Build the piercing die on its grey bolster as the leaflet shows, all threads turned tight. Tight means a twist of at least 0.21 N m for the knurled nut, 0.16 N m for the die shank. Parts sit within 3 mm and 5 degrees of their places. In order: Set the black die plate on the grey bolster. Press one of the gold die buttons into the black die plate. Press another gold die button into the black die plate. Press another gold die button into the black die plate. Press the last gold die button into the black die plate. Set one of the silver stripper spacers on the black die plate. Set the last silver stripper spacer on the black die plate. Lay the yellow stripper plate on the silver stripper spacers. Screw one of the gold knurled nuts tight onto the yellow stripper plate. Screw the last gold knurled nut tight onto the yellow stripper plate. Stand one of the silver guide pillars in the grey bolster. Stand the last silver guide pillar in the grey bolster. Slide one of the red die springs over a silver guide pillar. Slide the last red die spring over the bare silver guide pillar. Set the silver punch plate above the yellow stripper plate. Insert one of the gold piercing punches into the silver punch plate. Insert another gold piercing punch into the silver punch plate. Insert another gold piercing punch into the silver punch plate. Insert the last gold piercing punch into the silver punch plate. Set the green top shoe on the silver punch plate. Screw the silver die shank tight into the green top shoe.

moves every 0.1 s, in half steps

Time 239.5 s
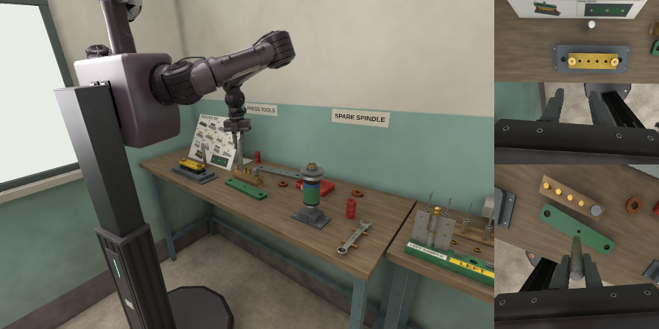C522 R482588521500600500597500477019e522493460 L396565586500600500568499426038e330481565

B503509573
B503509575
B503509575
B503509573
B503508569
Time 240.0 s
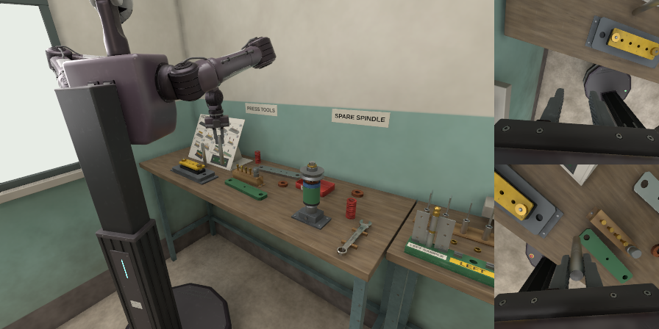C522 R457588546500600500600500505019e513493499 L356565585501600500586499448038e298481546

B503507562
B503506554
B502505544
B501504533
B501503521
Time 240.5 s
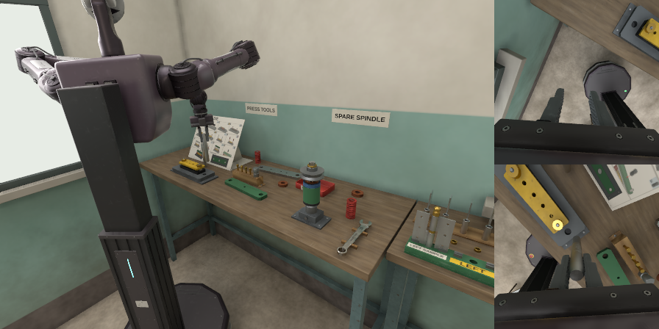C522 R439588558500600500597500523019e500493524 L333565578501600500593499464038e281481528

B501501509
hold
hold
hold
hold
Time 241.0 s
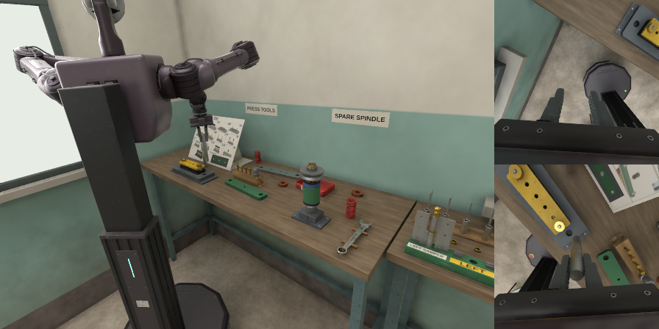C522 R439588558500600500597500523019e499493526 L332564578500600500593500464038e280481527

hold
R478520495500496500500
R462546492500492500500
R470556491
R483550496
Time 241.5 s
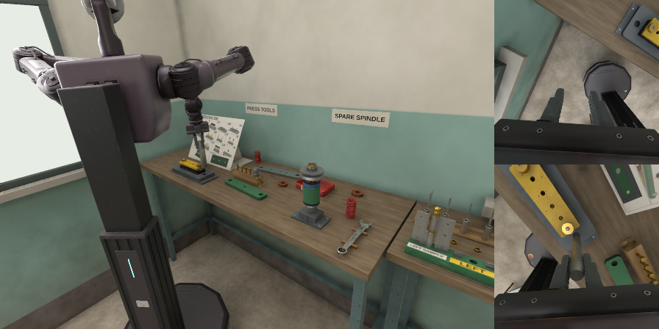C522 R432598557500600500596500527019e494497531 L332565578501600500593499465038e280481527

R496528495
R502506496
hold
hold
hold
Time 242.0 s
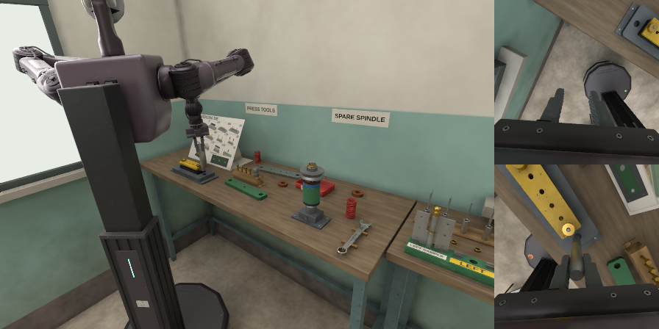C522 R432601557500600500596500527019e493499532 L332564578500600500593500465038e280481527

hold
hold
hold
hold
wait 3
R503496497
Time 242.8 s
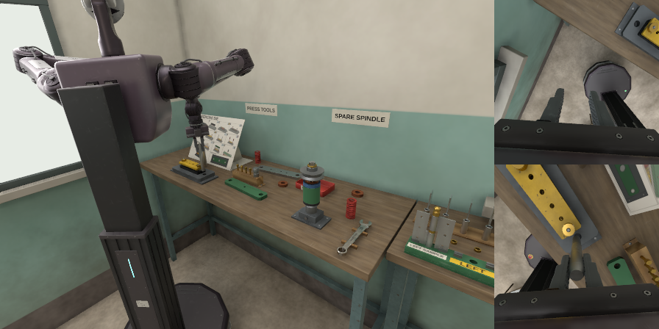C522 R432601557500600500596500527019e493499532 L332564578500600500593499464038e280481527

hold
hold
hold
R500500497
R500504497
R503508497
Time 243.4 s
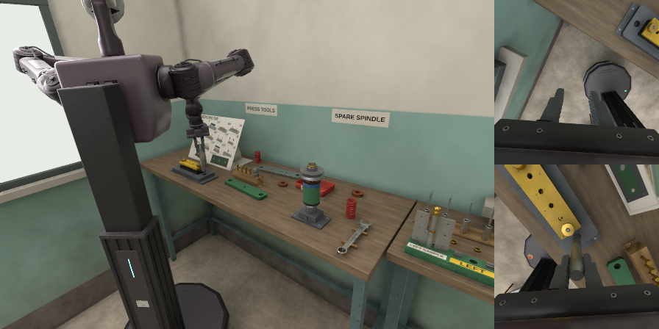C522 R432602557500600500596500527019e494499532 L332564578500600500593499464038e280481527

R503508497
R503508497
R502508499
R500508497
R500508497
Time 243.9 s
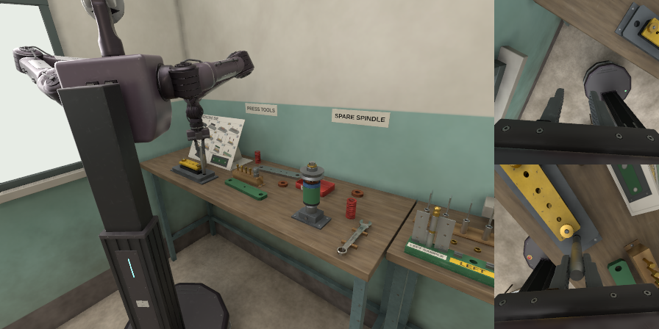C522 R433605557500600500596500527019e493501533 L332564578500600500593499464038e280481527

R500508497
R502508499
R502508499
R500508497
R500508497
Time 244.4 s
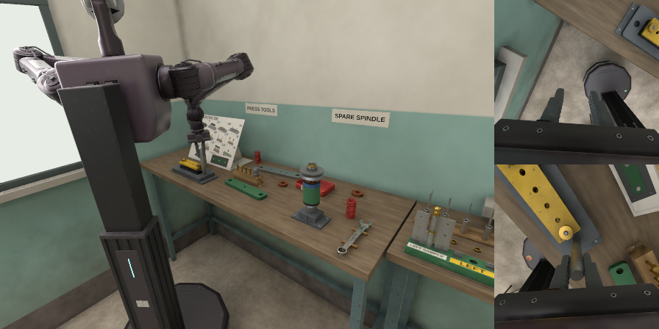C522 R433608557500600500596500527019e493503533 L332564578500600500593499464038e280481527

R500508497
R500506497
R500506497
R500508497
hold
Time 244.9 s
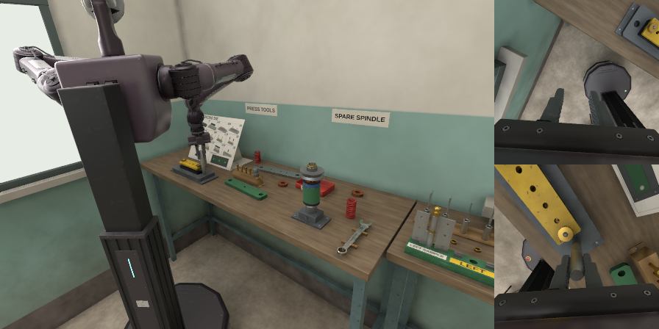C522 R433611557500600500596500527019e492505534 L332564578500600500593499464038e280481527

hold
R500500497500498500511
hold
hold
hold
hold
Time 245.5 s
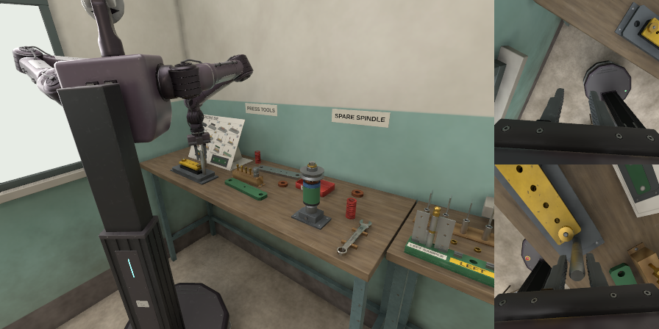C522 R433611557500600500596500528030e492505534 L332564578500600500593499464038e280481527

hold
R503496497
R502470499e500478497
R500438500
R498418517
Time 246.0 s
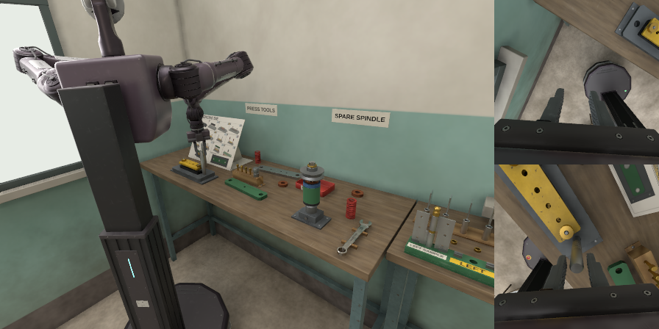C522 R433605558500600500596500528030e493500533 L332565578500600500593499464038e280481527

R496418537
R492444569
R489474597500502500507
R489490610e441494538
R489492610
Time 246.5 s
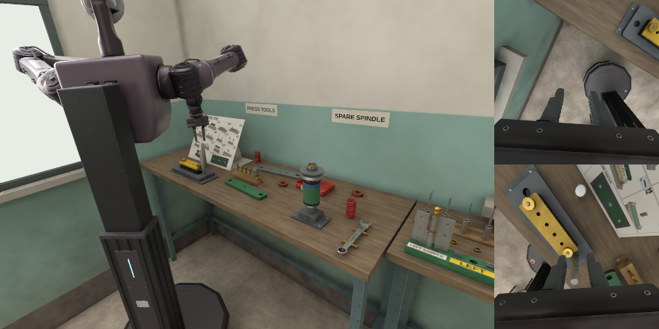C522 R430592578500600500596500527030e485494537 L332564578500600500593500464038e280481527

R488496608
R489506600
R494524565
R500542528
R504534507
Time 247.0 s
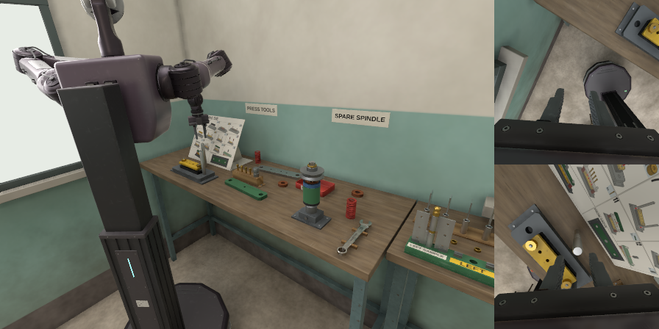C522 R427597600500600499596500527037e470499545 L331565578501600500593499465038e280481526

hold
hold
hold
R501520494
R501540494
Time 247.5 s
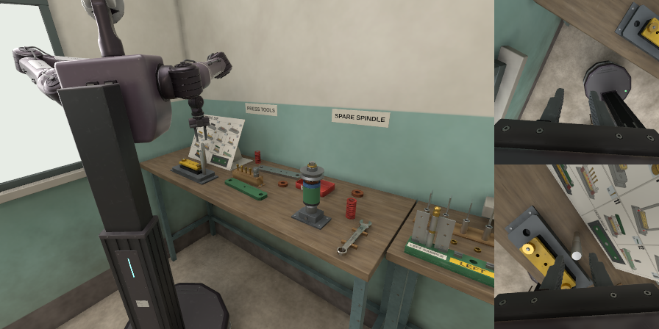C522 R427600600500600500596500527037e469501545 L332564578501600500593499464038e280481526

R501548494
R503544497
R502540496
R502534496
R502520496
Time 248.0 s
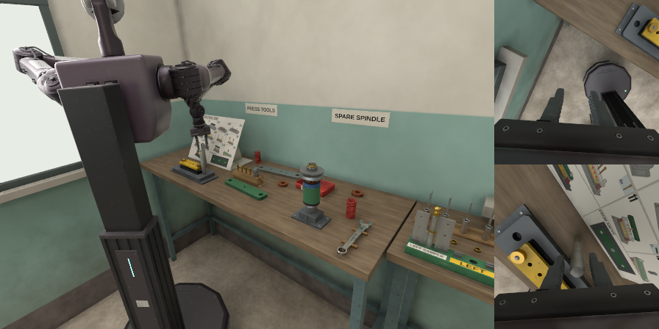C522 R427612600500600500596500527037e468508547 L332565578501600500593499464038e280481526

hold
hold
R502498496501500502463
hold
hold
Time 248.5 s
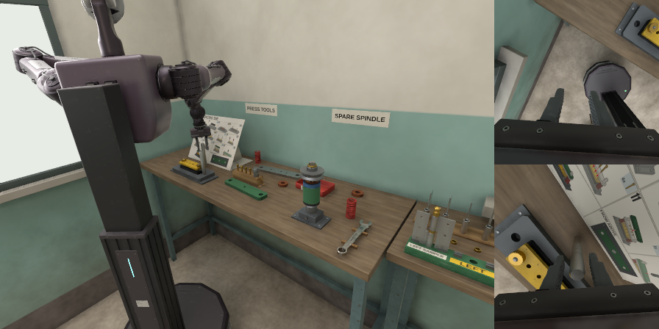C522 R427613600500600501596500527037e468508546 L332564578501600500593499464038e280481526

hold
hold
hold
hold
hold
hold
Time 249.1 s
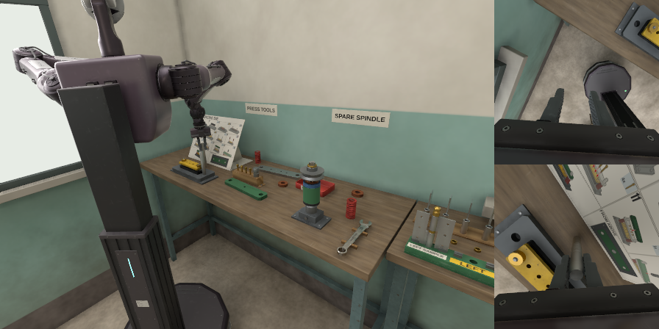C522 R427613600500600501596500527020e468508546 L332564578501600500593499464038e280481526

hold
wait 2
R502468496
R500436497
R486410499
R466402494e482448500
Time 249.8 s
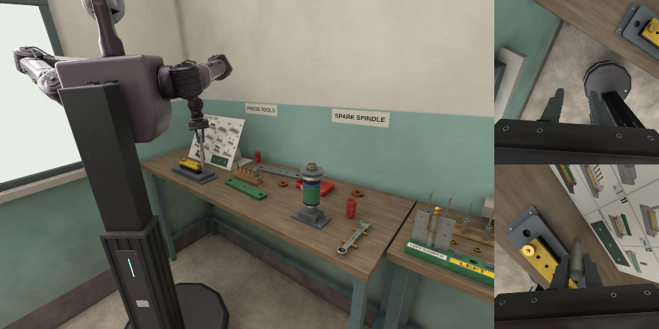C522 R425599600500600500596500527020e470502546 L332564578500600500593499464038e280481526

R441416491e457458507
R418440492
R403466492
R399486490
R410520488500502500500
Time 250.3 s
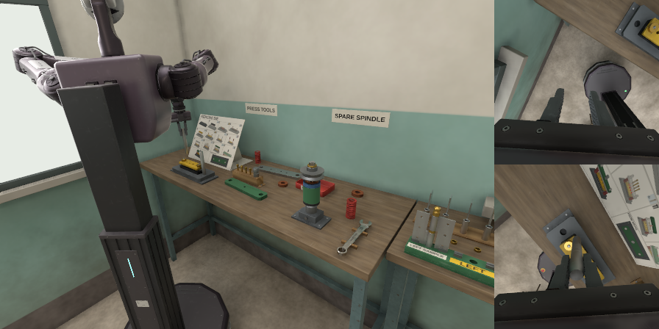C522 R401589598500600500596500527020e455496548 L331565578501600500593499465038e280481527

R428546492
R461556493
R488548495
R502526496
R506506498
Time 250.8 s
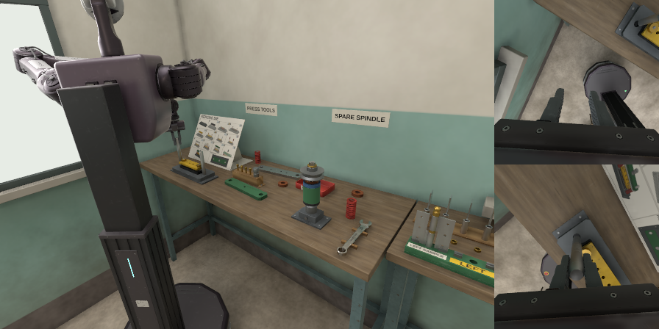C522 R393601597500600500597500526020e445504549 L332564578500600500593499464038e280481527

R503496497
hold
hold
R502502496
R502506496
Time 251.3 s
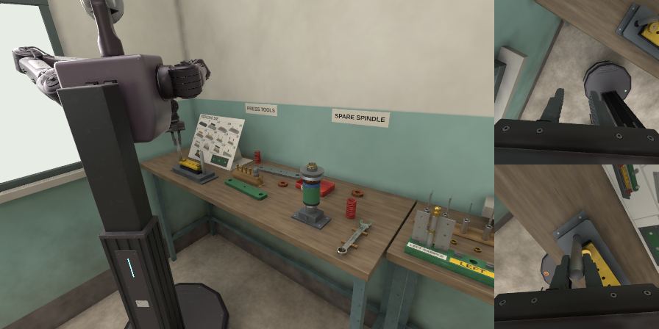C522 R393602597500600500597500526020e445505549 L332565578501600500593499465038e280481527

R501508494
R501508494
R501508494
R502506496
R502506496
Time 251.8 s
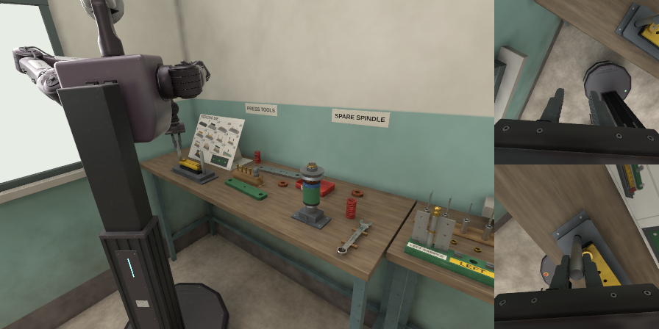C522 R393605597500600500597500526020e444507549 L332565578501600500593499464038e280481527

R503506497
R503508497
R502508496
R502508496
R502508496
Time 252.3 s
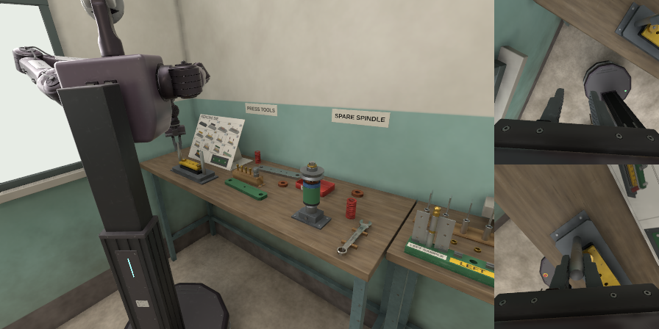C522 R393608597500600500597500526020e444508550 L332564578501600500593499464038e280481527

R502508496
R502506496
R502506496498500501500
R502508496
hold
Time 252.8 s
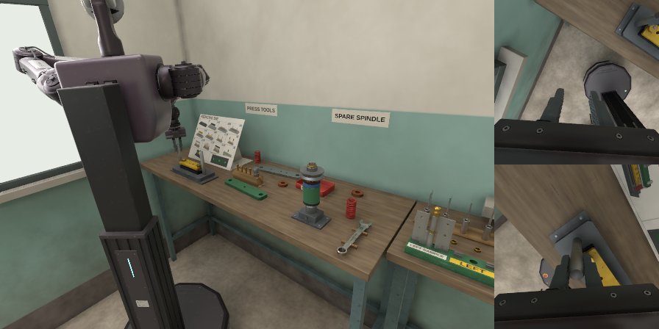C522 R393611597500600500597500526020e443510549 L332565578501600500593499464038e280481527

hold
R502500496500500500510
hold
hold
hold
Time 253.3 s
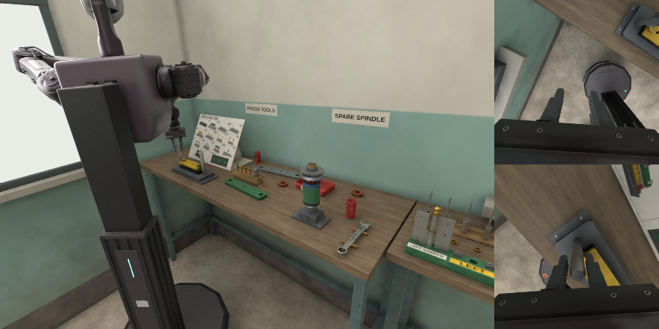C522 R393611596500600500597500526030e443511549 L332564578501600500593499465038e280481527

hold
hold
R502496496
R502472496
R503440497
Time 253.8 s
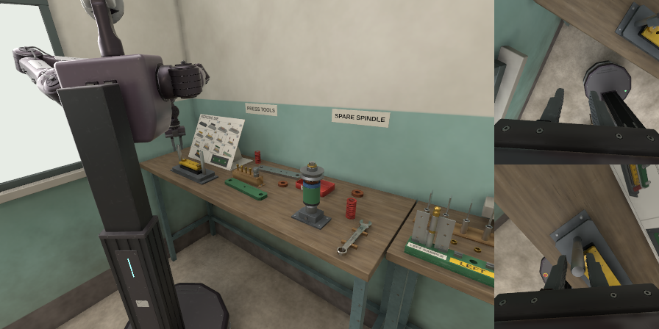C522 R392607596500600500597500526030e443509550 L332565578501600500593499464038e280481527

R511422491500506500500
R522420479500514500500
R534446469501524502500e550468495
R544480462501532502521e559484493
R551498458501536502500e560498492
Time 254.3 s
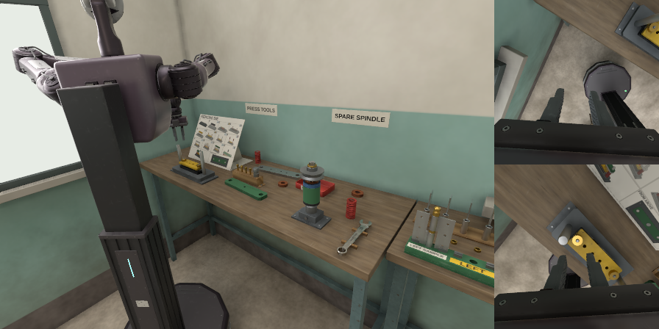C522 R399594591499600501600501509030e456500548 L332564578501600500593499464038e280481527

R551500458501538502500e559490487
R548500458501538502500e551492487
R547500456500536500500e554498484
R548500455500536500500
R550500457501538502500
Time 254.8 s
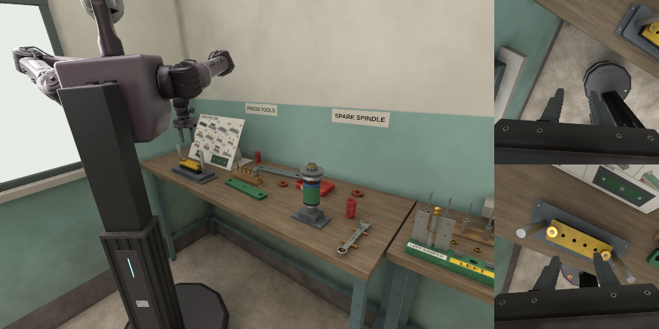C522 R412594580499600503597501474051e473498544 L332564578501600500593499464038e280481527

R551502458501538502500
R549500459501536502500
R549500459501536502500
R548500458500538503500
R548500461500538503500
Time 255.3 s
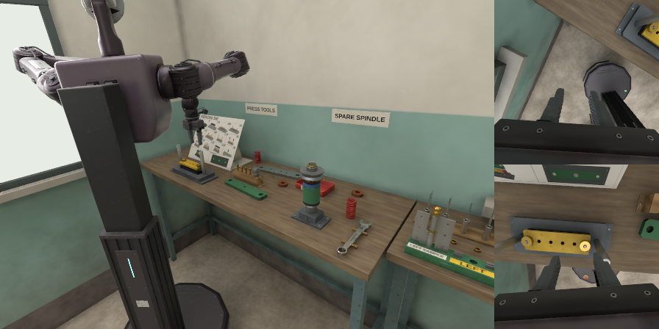C522 R427594569498600504579504439051e489501536 L332564578501600500593499464038e280481527

R547500466501536502500
R548500471501536502500
R548500473501536502500e542502463
R548500476500536503500e536500462
R547500482500538503500
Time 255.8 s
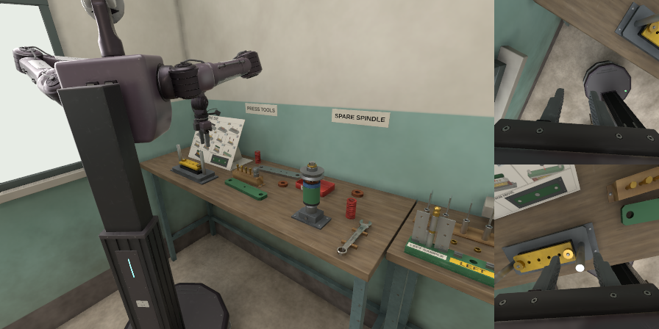C522 R440595562498600506553506415051e502502525 L332565578501600500593499465038e280481527

R547500488503538503500
R546500490503536503500
R548502492500536503500
R547500498500536503500
R547500503501536502500
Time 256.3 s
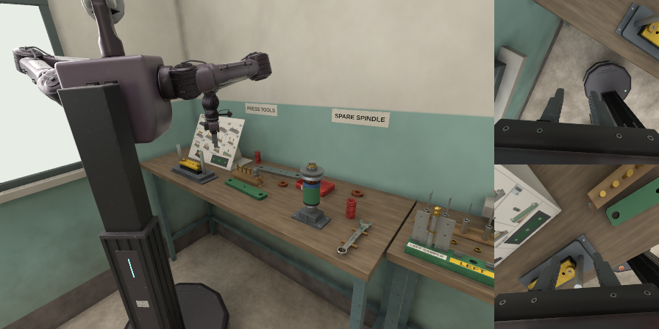C522 R453595561497600508520508402051e511504514 L332564578500600500593499464038e280481527

R546500506503536503500
R547500510501538504500
R547500513501538504500
R545500517500536503500e507498486
R546500522500536503500e504496492
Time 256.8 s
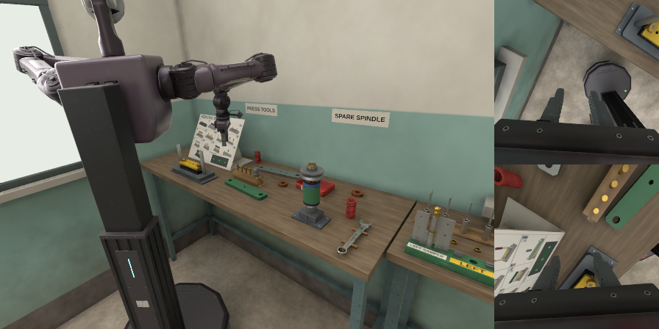C522 R466595565497600509484509402051e515506506 L332564578500600500593500464038e280481527

R546498527501536504500
R545500530501538504500
R545500533503538503500
R545500536503536503500
R545500538501536504500
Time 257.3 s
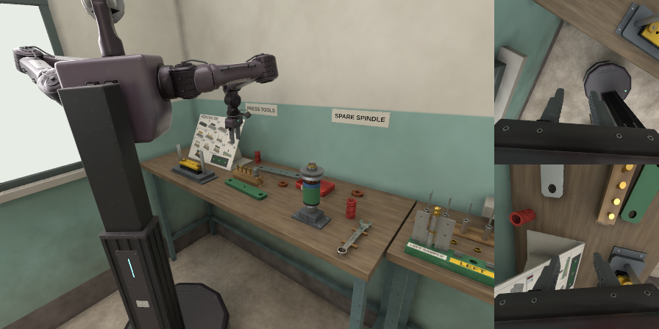C522 R479596575497599512451508413051e516507504 L332564578500600500593500464038e280481527

R544500541501536504500
R544498541501536504500
R544498541501536504500
R545500538501536504500
R545500538501536504500
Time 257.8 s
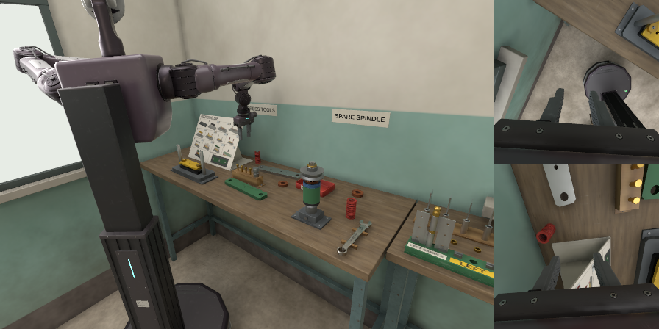C522 R491596587496599513424505436051e514508508 L332564578500600500593500464038e280481527

R546498540501538504500
R544500541501538504500e483498532
R543512540501536504500
R543526540502536506500
R537558532501530504500
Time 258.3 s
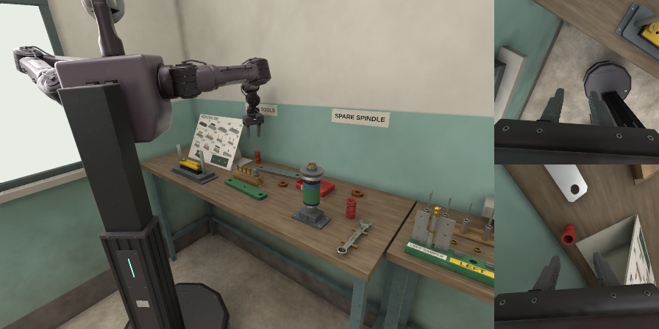C522 R503601598496599515406501466051e510509516 L332564578500600500593500464038e280481527

R526584522500522503500
R515584511501512502500
R505566503
R500536497
R499510496
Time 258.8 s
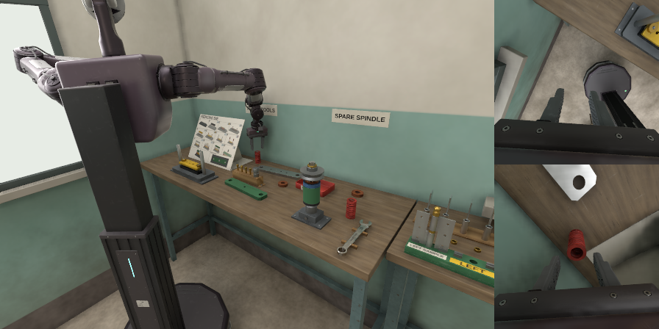C522 R506618601496599515404500473051e505518522 L332564578500600500593500464038e280481527

hold
R497498497
hold
hold
hold
R496498498
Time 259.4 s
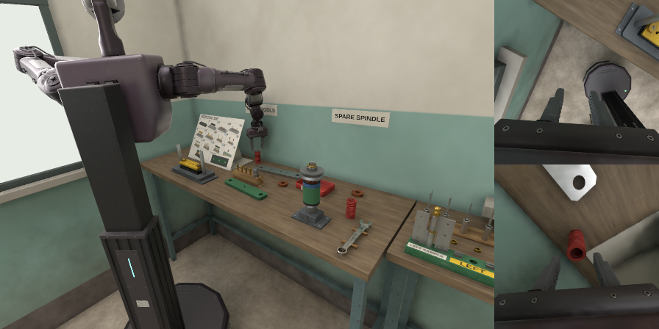C522 R506618601496599515404500473051e505519522 L332564578500600500593500464038e280481527

hold
hold
hold
R500516497500502500500
R502532499
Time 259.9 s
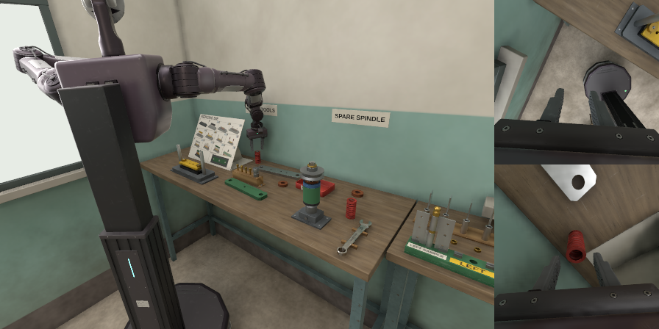C522 R506621601496599515403500474051e504519522 L332564578500600500593500464038e280481527

R500536500
R500530497
R499516496
hold
hold
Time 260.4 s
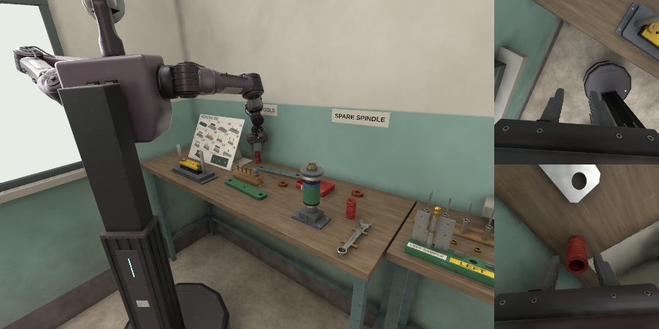C522 R506626601496599515403500474051e502523524 L332564578500600500593500464038e280481527

R499498498499500498460
R499498498499500498460
R497498497500500500460
hold
hold
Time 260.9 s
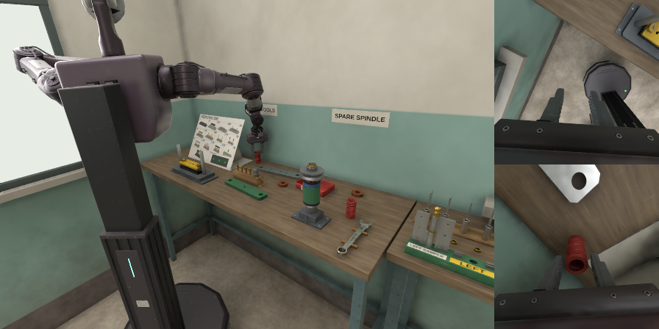C522 R506626601496599515403500474035e502523524 L332564578500600500593500464038e280481527

R500498497500500500460
R500498497500500500490
R499498498500500500490
R497498497500500500490
hold
hold
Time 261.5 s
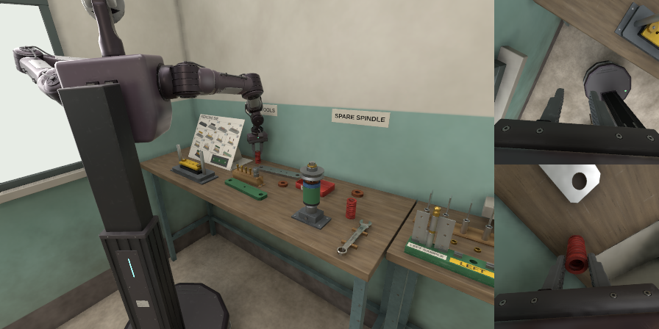C522 R506626601496599515403500474033e502523524 L332564578500600500593500464038e280481527

hold
hold
R495466494e505478496
R491438486
R475428463500498500500
R454432437498494501500
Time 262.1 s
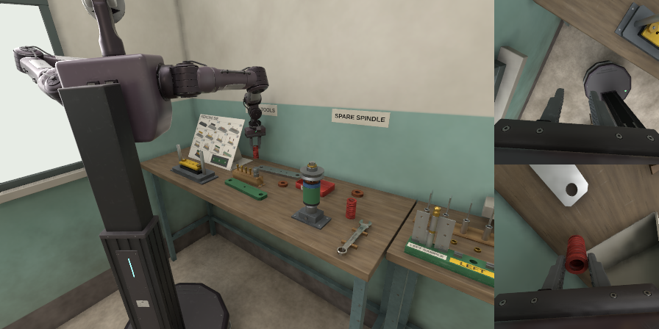C522 R502615596496599514404500473033e507517519 L332565578500600500593500464038e280481527

R442438423500492503500
R435446424500492503500
R425452434498492501500
R415452453498492501500e509482485
R404458475498492501500
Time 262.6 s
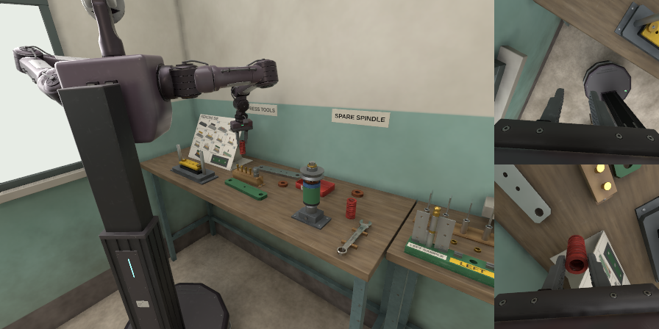C522 R483601580494599514406499465033e516511505 L332564578500600500593500464038e280481527

R398462493500492500500
R394464507500494500500
R395468517500494500500
R396468521500494500500e455488571
R397470523500494500500e453484569
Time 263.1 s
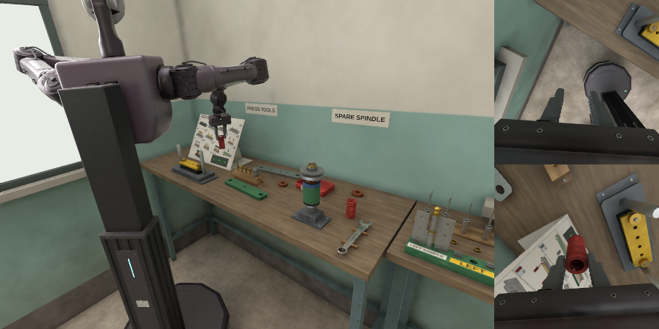C522 R455592583493599513408499460033e508509518 L332565578500600500593500464038e280481527

R398470521501494502500e442486568
R397470520501494502500e440480565
R399470519500494500500e428460564
R398468521e420450560
R400472520502496499500e415464554
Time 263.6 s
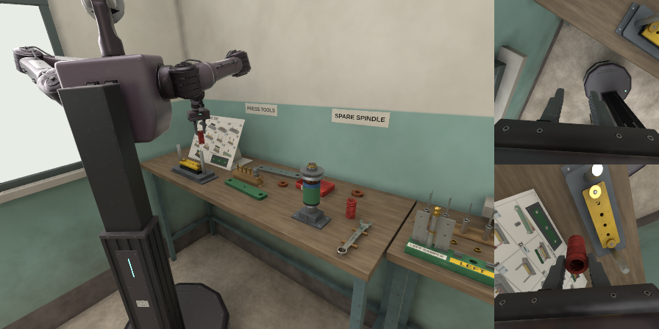C522 R426585589493599513410499456033e491500535 L332565578500600500593500465038e280481527

R398468521502494499500e410462548
R400468520500494500500e409468541
R400470520501494502500e410482535
R400476520501494502500
R409488518
